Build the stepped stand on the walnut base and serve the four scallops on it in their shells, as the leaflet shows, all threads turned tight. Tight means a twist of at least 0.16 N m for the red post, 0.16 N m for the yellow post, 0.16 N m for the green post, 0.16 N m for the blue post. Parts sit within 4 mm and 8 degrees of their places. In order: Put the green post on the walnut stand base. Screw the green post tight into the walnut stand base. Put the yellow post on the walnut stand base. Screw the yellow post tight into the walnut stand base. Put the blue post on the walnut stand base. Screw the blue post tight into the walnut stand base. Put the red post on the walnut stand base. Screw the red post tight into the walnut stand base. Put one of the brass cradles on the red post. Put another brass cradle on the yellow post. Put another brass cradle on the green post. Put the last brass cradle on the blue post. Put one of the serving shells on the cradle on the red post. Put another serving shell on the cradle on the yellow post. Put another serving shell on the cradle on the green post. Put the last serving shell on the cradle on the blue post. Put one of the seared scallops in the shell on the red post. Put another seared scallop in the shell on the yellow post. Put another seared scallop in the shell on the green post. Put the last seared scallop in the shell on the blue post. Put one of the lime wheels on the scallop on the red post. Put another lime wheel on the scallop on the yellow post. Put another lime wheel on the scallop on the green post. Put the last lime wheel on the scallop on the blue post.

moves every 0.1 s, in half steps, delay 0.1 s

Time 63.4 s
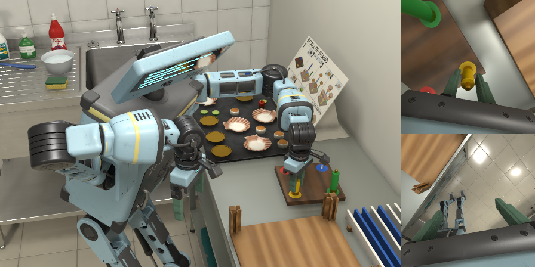C534 R486731511500600499458499409110e413669489 L572788598500600500437500423032e559727672

L500500500500388500500
L500500500500388500500
L500500500500390500500e500498500
L500500500500388500500
L500500500499390502500
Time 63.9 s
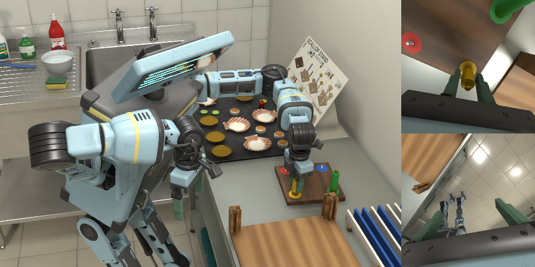C534 R486731511500600499458499409110e413669489 L572788598500600500545500411032e559727672

L500502500499390502500e500498500
L500500500500390500500
L500498500500390500500
L500500500500388500500
L500500500500388500500e500496500
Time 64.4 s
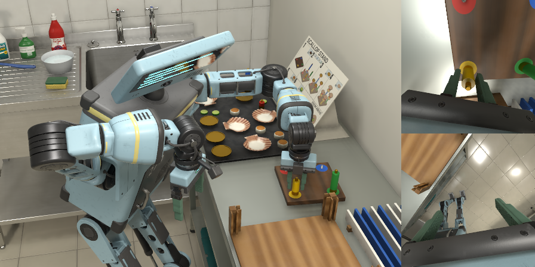C534 R486731511500600499458499409110e413669489 L572788598500600500600500493032e559727673

L500500500499390502500
L500500500499390502500
L500502500502388501500e500498500
L500500500500390500500
L500498500500388500500
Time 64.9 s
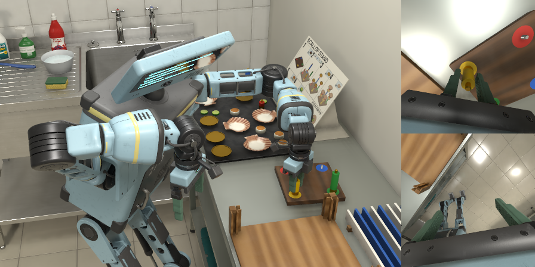C534 R486731511500600499458499409110e413669489 L572789598500600500565500576032e559727673

L500500500499390502500e500498500
L500502500499388502500
L500500500500390500500
L500500500500396500500e500498500
L500500500500436500500
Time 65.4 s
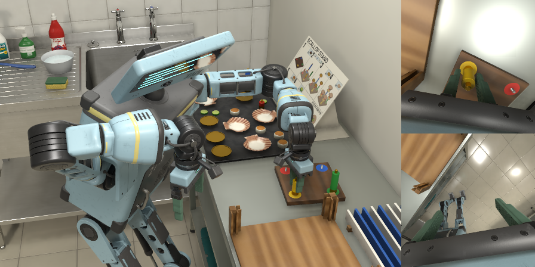C534 R486731511500600499458499409110e413669489 L572789598500600500458500591032e559727673

L500500500500476500500
hold
L500500500500500500481
hold
hold
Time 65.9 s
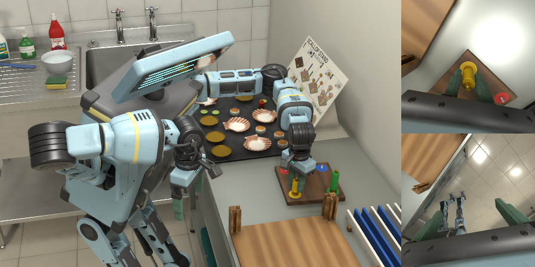C534 R486731511500600499458499409110e413669489 L572789598500600500441500580023e559727673

hold
L500500500500508500500
L500500500500546500500
L500500500500588500500
L500500500500606500500e500498500
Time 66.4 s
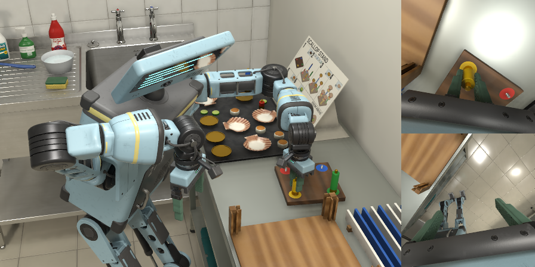C534 R486731511500600499458499409110e413669489 L572789598500600500462500592023e559727673

L500500500500610500500
L500500500500612500500
L500500500500612500500e500498500
L501500498500612500500
L501500498500612500500
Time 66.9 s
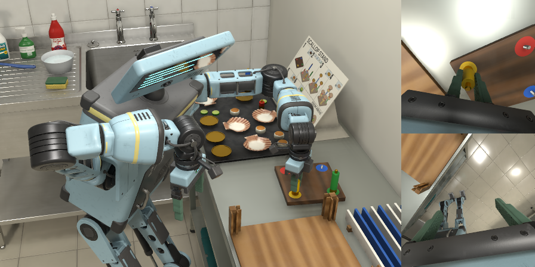C534 R486731511500600499458499409110e413669489 L572789598500600500560500580023e559727673

L501500498498612499500e500498500
L500500500498610499500
L500500500498610499500
L501500498500610500500e500498500
L501500498498610499500
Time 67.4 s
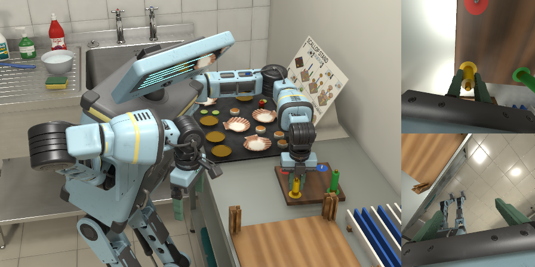C534 R486731511500600499458499409110e413669489 L572789598500600500599500489023e559727673

L500500500498612499500
L500500500501610498500e500498500
L500500500498610499500
L500500500498610499500
L500500500500612497500e500498500
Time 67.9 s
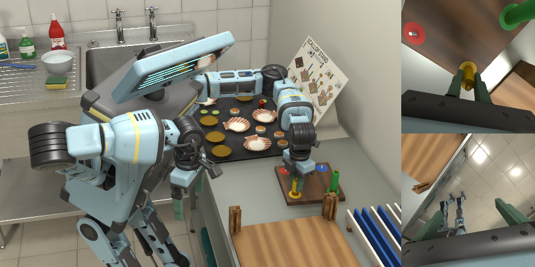C534 R486731511500600499458499409110e413669489 L572789598499600500541500409023e559727673

L500500500498612499500
L500500500498610499500
L500500500498612499500e500498500
L500500500500612500500
L500500500498610499500
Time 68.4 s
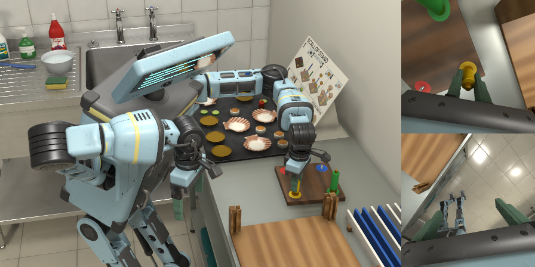C534 R486731511500600499458499409110e413669489 L572789598500600500441500419023e559727672

L500500500498604499500e500498500
L500500500500566500500
hold
hold
hold
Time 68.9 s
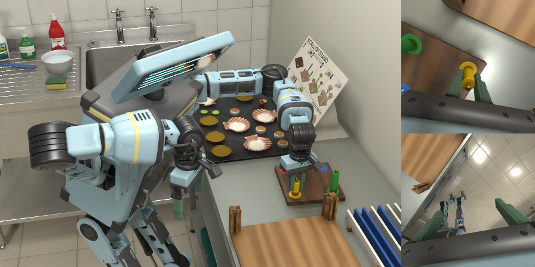C534 R486731511500600499458499409110e413669489 L572789598500600500406500466023e559727672

L500500500500500500510
L500500500500500500509
hold
hold
L500500500500474500500
L500500500500430500500
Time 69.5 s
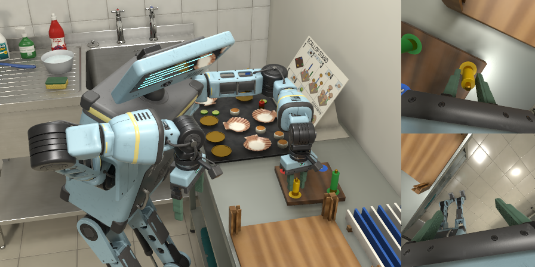C534 R486731511500600499458499409110e413669489 L572789598500600500406500467032e559727672

L500500500500400500500
L500500500500392500500e500496500
L500500500500390500500
L500500500500390500500
L500500500500390500500e500498500
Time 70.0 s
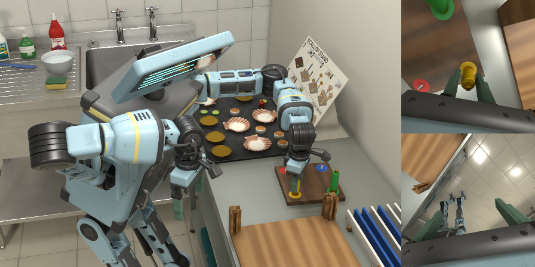C534 R486731511500600499458499409110e413669489 L572789598500600500464500407032e559727673

L500500500500388500500
L498500499500388500500
L500500500500390500500e500498500
L500500500500388500500
L500500500499390502500
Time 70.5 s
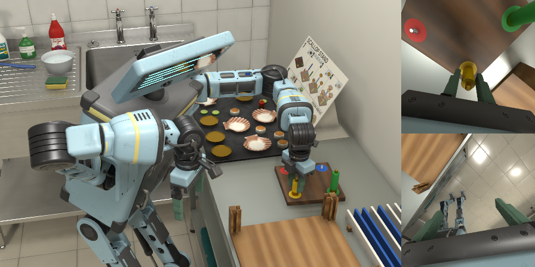C534 R486731511500600499458499409110e413669489 L572789598500600500562500422032e559727673

L500500500499390502500e500498500
L502500501502388501500
L500500500502390501500
L498500499500390500500e500498500
L500500500500390500500
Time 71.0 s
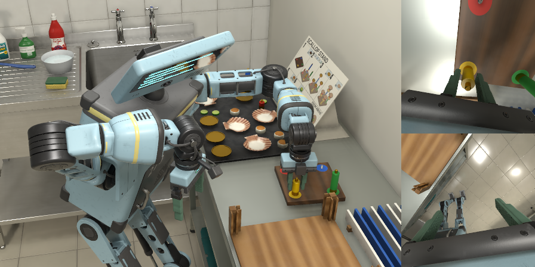C534 R486731511500600499458499409110e413669489 L572789598500600500599500514032e559727672

L500500500500388500500
L500500500500388500500e500498500
L500500500500388500500
L500500500500388500500
L500500500500390500500e500498500
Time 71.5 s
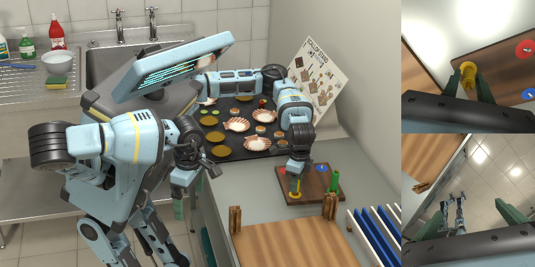C534 R486731511500600499458499409110e413669489 L572789598500600500537500593032e559727672

L500500500500390500500
L500500500500388500500
L500500500500414500500e500498500
L500500500500460500500
hold
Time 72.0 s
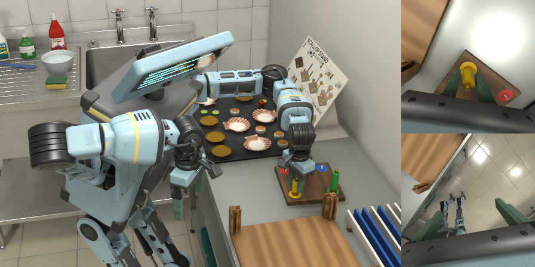C534 R486731511500600499458499409110e413669489 L572789598500600501445499583032e559727672

L500500500
L500500500500500500481
hold
hold
hold
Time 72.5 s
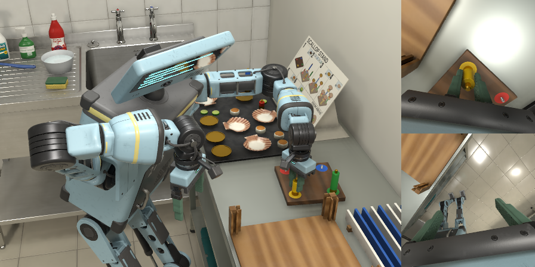C534 R486731511500600499458499409110e413669489 L572789598500600501441499581023e559727672

L500500500500526500500
L500500500500570500500
L500500500500600500500e499500504
L500500500500608500500
L500500500500610500500
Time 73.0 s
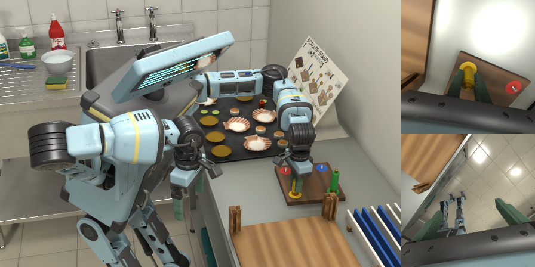C534 R486731511500600499458499409110e413669489 L572789598500600500481500598023e559727672

L500500500499610502500e500498500
L500500500500612500500
L501500498500612500500
L501500498500610500500e500498500
L501500498500612500500
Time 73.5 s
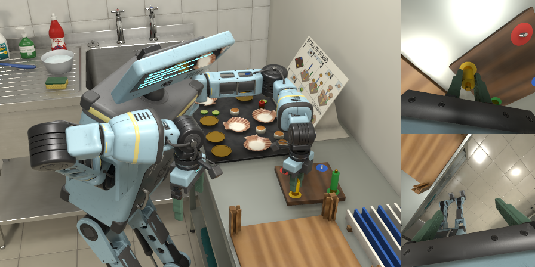C534 R486731511500600499458499409110e413669489 L572789598500600500575500566023e559727672

L500500500500612500500
L500500500500610500500e500498500
L500500500500612500500
L498500499500610500500
L498500499500610500500e500498500
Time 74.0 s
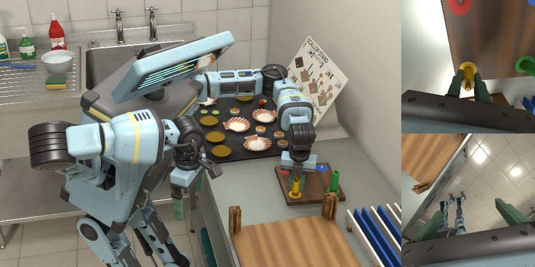C534 R486731511500600499458499409110e413669489 L572789598500600500595500468023e559727673

L498500499500610500500
L498500499500610500500
L498500499500612500500e500500500
L498500499500612500500
L498500499500612500500
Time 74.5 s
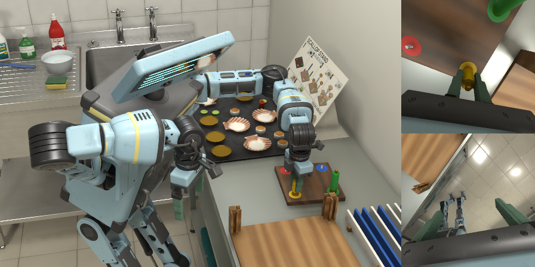C534 R486731511500600499458499409110e413669489 L572789598500600500521500402023e559727672

L498500499500610500500e500498500
L500500500500610500500
L500500500500612500500
L500500500500612500500e500498500
L500500500500586500500
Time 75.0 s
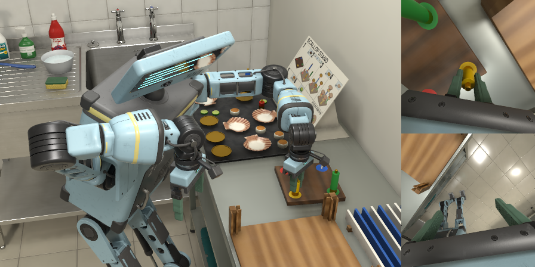C534 R486731511500600499458499409110e413669489 L572789598500600500433500426023e559728672

L500500500500542500500
hold
hold
L500500500500500500510
L500500500500500500509
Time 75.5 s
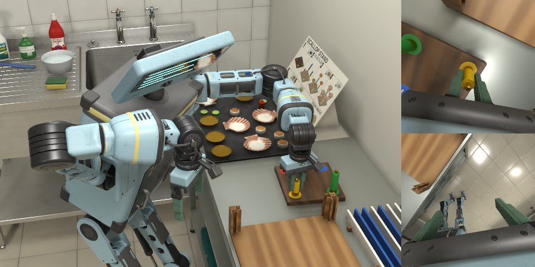C534 R486731511500600499458499409110e413669489 L572789598500600500406500466023e559727672

hold
hold
L500500500500492500500
L500500500500454500500
L499500502500412500500
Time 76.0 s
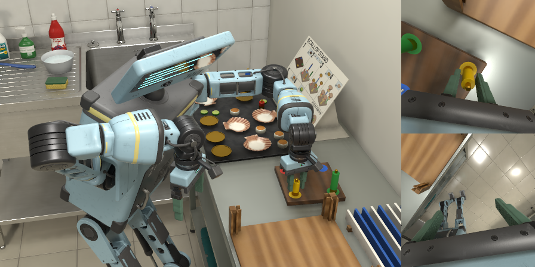C534 R486731511500600499458499409110e413669489 L572789598500600500407500464032e559727672

L499500502500392500500e500496500
L500500500500390500500
L501498498500390500500
L500500500500390500500e500498500
L500500500500390500500
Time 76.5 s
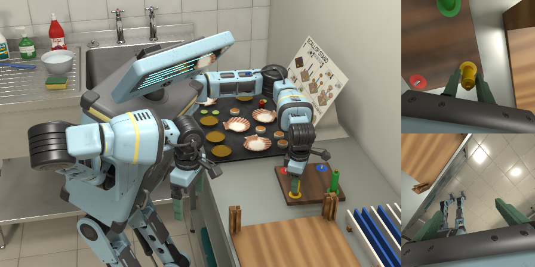C534 R486731511500600499458499409110e413669489 L572789598500600500474500404032e559728672

L500500500500390500500
L500502500500390500500e500498500
L500500500500388500500
L500498500500388500500
L500500500500390500500e500500500
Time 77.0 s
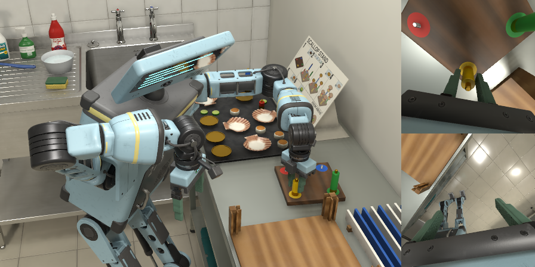C534 R486731511500600499458499409110e413669489 L572789598500600500570500429032e559727672

L500500500500390500500
L500500500499388502500e500498500
L500502500499390502500
L500500500500390500500
L500500500500388500500e500498500
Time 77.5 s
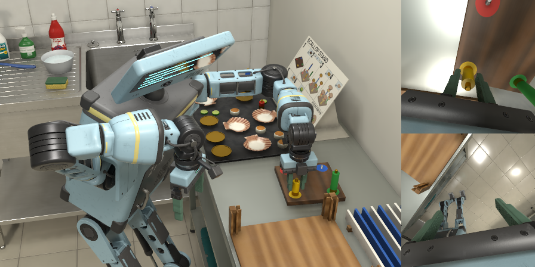C534 R486731511500600499458499409110e413669489 L572789598500600500597500524032e559727673

L500500500500390500500
L500500500500390500500
L500500500499388502500e500498500
L500500500499388502500
L500498500500388500500
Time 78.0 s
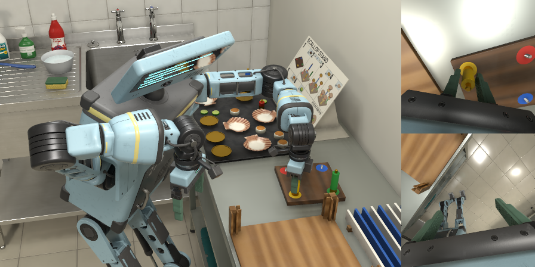C534 R486731511500600499458499409110e413669489 L572789598500600500538500592032e559727673

L500500500502390501500e500498500
L500500500500398500500
L500500500500436500500
L500500500500478500500
L500500500500496500500
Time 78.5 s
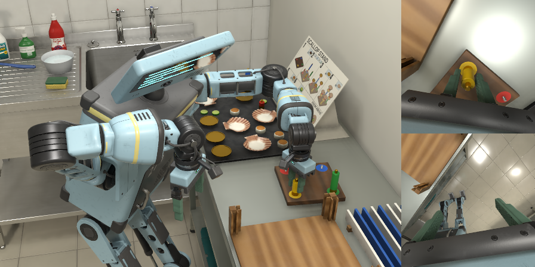C534 R486731511500600499458499409110e413669489 L572789598500600500442500582032e559727672

L500500500500500500481
hold
hold
hold
L500500500500508500500
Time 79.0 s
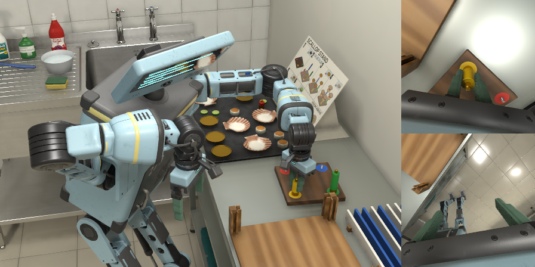C534 R486731511500600499458499409110e413669489 L572789598500600500441500581023e559727672

L500500500500546500500
L500500500500588500500e500496500
L500500500500608500500
L500500500500610500500
L500500500500612500500e500500500
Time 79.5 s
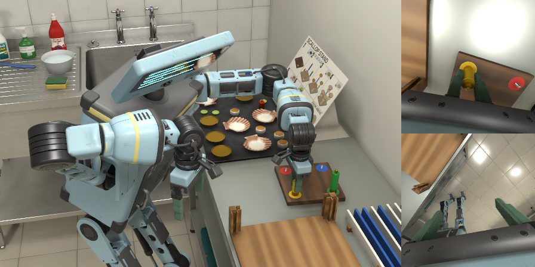C534 R486731511500600499458499409110e413669489 L572789598500600500491500600023e559727672

L500500500500610500500
L500500500500610500500
L500500500500610500500e500498500
L500500500500612500500
L500500500500612500500
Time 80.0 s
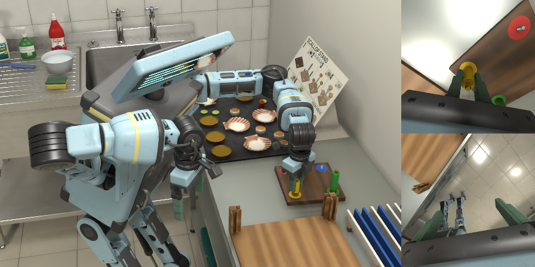C534 R486731511500600499458499409110e413669489 L572789598500600500581500558023e559727672

L500500500500610500500e500498500
L500500500500610500500
L500500500500610500500
L500500500500610500500e500498500
L500500500500612500500
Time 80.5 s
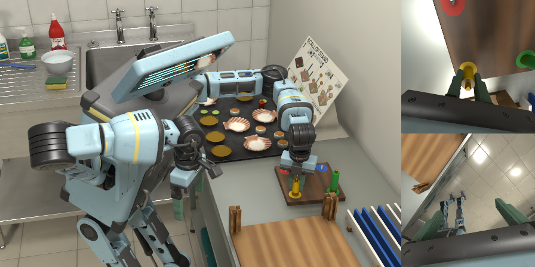C534 R486731511500600499458499409110e413669489 L572789598500600501591500459023e559728672

L500500500500612500500
L500500500500612500500e500498500
L500500500500610500500
L500500500500610500500
L500500500500612500500e500498500
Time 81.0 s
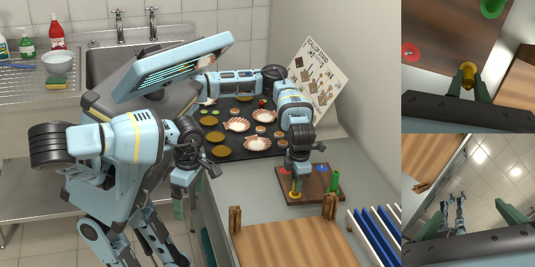C534 R486731511500600499458499409110e413669489 L572789598500600501511501401023e559727672

L500500500500612500500
L500500500500612500500
L500500500500610500500e500498500
L500500500500604500500
L500500500500564500500
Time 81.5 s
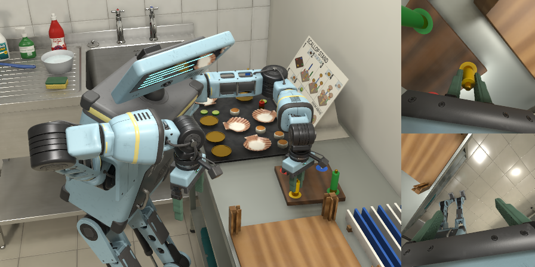C534 R486731511500600499458499409110e413669489 L572789598500600500419500441023e559727672

L500500500500524500500
hold
hold
L500500500500500500510
L500500500500500500509
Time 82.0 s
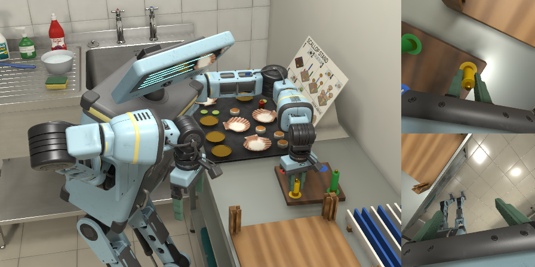C534 R486731511500600499458499409110e413669489 L572789598500600500406500466023e559728672

hold
hold
L500500500500494500500
L500500500500458500500
L500500500500418500500e500496500
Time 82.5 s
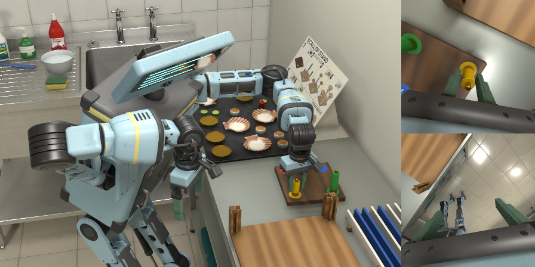C534 R486731511500600499458499409110e413669489 L572789598500600500406500465032e559728672

L500500500500402500500
L500500500500398500500
L500502500500398500500e500498500
L500500500500398500500
L500498500500398500500
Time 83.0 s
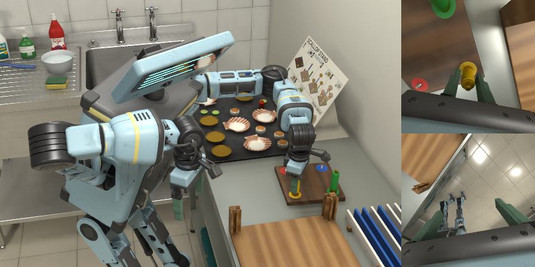C534 R486731511500600499458499409110e413669489 L572789598500600501466500406032e559727672

L500500500500398500500
L500502500500400500500e500496500
L500500500500398500500
L500498500500398500500
L500500500500398500500
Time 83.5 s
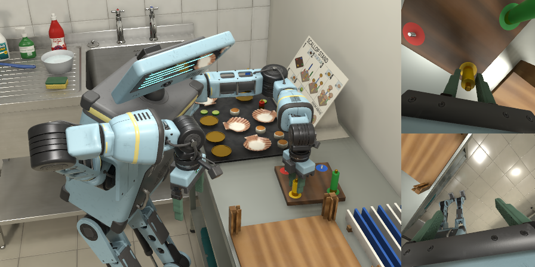C534 R486731511500600499458499409110e413669489 L572789598500600500549500413032e559727672

L500502500500398500500e500496500
L500500500500398500500
L500498500500398500500
L500500500500398500500
L500502500500398500500e500498500
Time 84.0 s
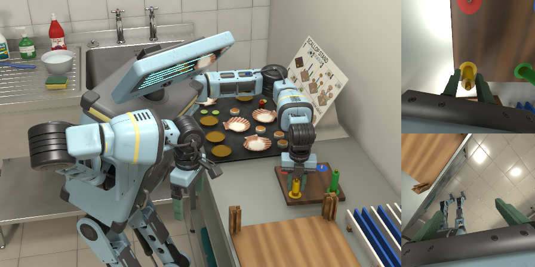C534 R486731511500600499458499409110e413669489 L572789598500600500600500500032e559727672

L500500500500398500500
L500498500500398500500
L500500500499398502500e500498500
L500502500500398500500
L500500500500400500500
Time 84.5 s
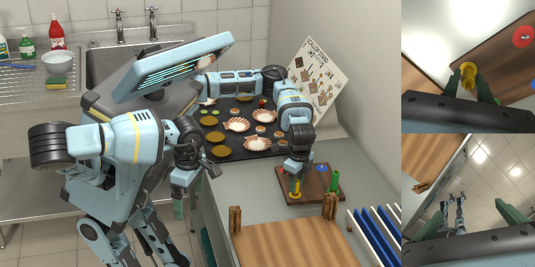C534 R486731511500600499458499409110e413669489 L572789598500600500565500576032e559727672

L498500499500400500500
L500500500500404500500e499496502
L500500500500440500500
hold
hold
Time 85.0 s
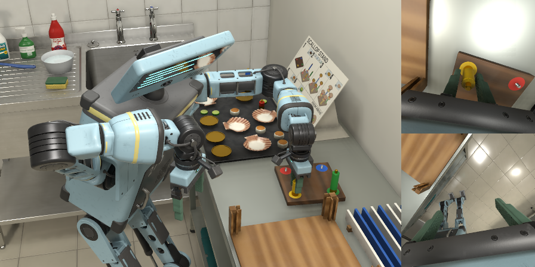C534 R486731511500600499458499409110e413668489 L572789598500600501480500598032e559727672

L500500500500500500481
hold
hold
hold
L500500500500508500500
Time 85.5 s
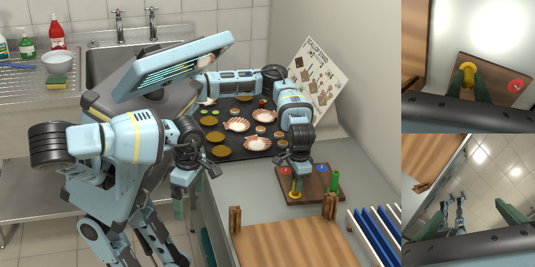C534 R486731511500600499458499409110e413668489 L572789598500600501477499597023e559727672

L500500500500546500500
L500500500500588500500
L500500500500606500500e500498500
L500500500500610500500
L500500500500610500500
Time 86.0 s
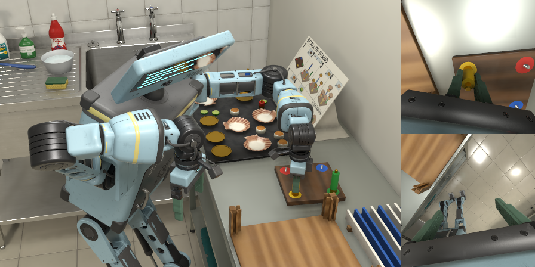C534 R486731511500600499458499409110e413668489 L572789598500600501531500595023e559727672

L500500500500610500500e500498500
L500500500500610500500
L500500500500610500500
L500500500500610500500e500498500
L500500500500612500500
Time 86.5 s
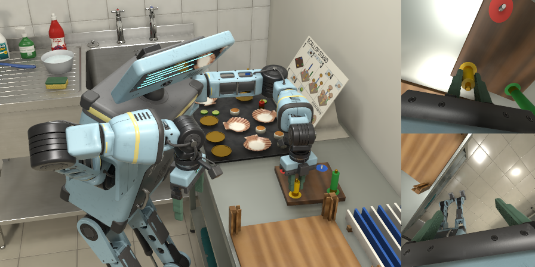C534 R486731511500600499458499409110e413668489 L572789598500600500597500523023e559728672

L500500500500610500500
L500500500500610500500e500498500
L500500500500608500500
L500500500500610500500
L500500500500610500500e500498500
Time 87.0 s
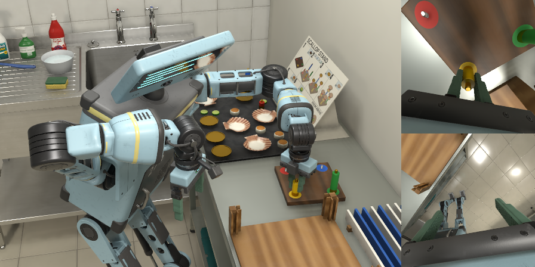C534 R486731511500600499458499409110e413668489 L572789598500600500569500427023e559727672

L500500500500610500500
L500500500500608500500
L500500500500608500500e500498500
L500500500500596500500
L500500500500582500500
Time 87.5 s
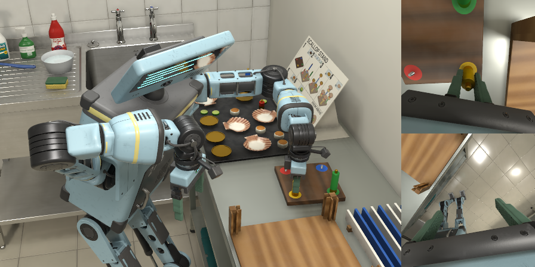C534 R486731511500600499458499409110e413668489 L572790598500600500474500404023e559728672

L500500500500568500500
L500500500500558500500
L500500500500548500500e500494500
L500500500500540500500
L500500500500532500500
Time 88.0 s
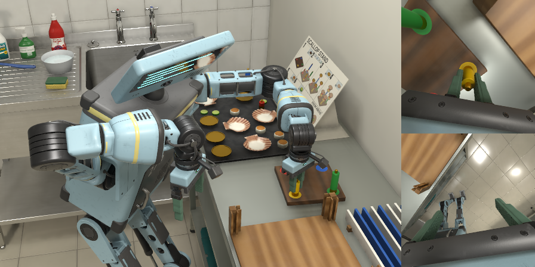C534 R486731511500600499458499409110e413668489 L572790598500600500423500437023e559728672

L500500500500526500500
L500500500500516500500
L500500500500508500500
L500500500500506500500
L500500500500506500500
